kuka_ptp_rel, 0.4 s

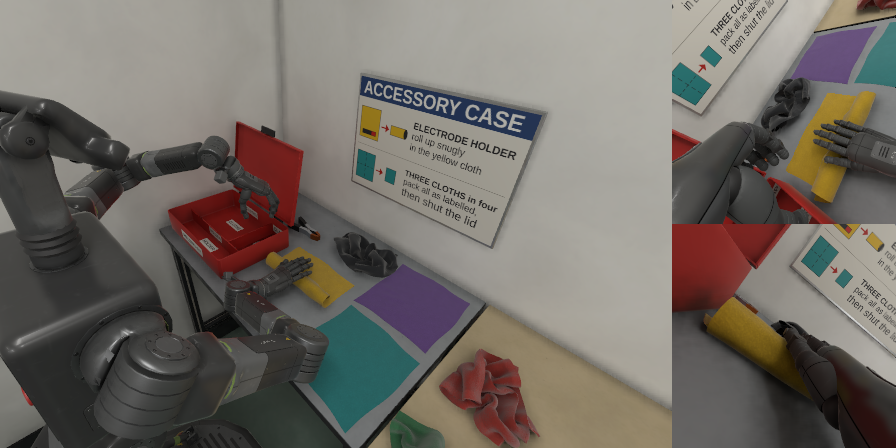R joints 55 4 -97 85 -19 -85 101, 508 81 776, 56 0 -83, 83 -3 56, 29, tips 55 104 74, 26 144 97, 4 153 102, -18 145 97, -40 122 86. L joints 87 55 -69 111 79 -71 22, 485 184 1023, 0 0 -100, -83 56 0, 60, tips 15 -9 124, 21 -84 125, 4 -84 125, -13 -85 122, -28 -86 109. Torso joints 274. Base. Camera -5 -537 1559, 64 54 -55, 67 -74 5

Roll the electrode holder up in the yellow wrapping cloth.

R: PTP_REL {A1 0.69, A2 -0.21, A3 1.04, A4 -2.01, A5 0.63, A6 2.14, A7 -0.52}
R: GRIP(32.1)
R: SET_thumb({thumb_x 0.9, thumb_y -0.5, thumb_z 0.2})
R: SET_little({little_x 0.0, little_y 0.8, little_z -1.1})
